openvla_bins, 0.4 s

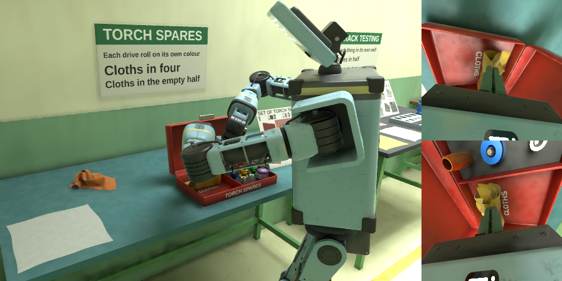R 25 111 1430, -36 82 44, 53 57 -63, 3. L -51 126 1379, -8 77 63, -54 -57 63, 4. Base. Camera 665, 4 -95 -32

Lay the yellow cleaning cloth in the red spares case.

143 149 112 128 128 128 8 143 148 112 128 128 128 9 128 128 128
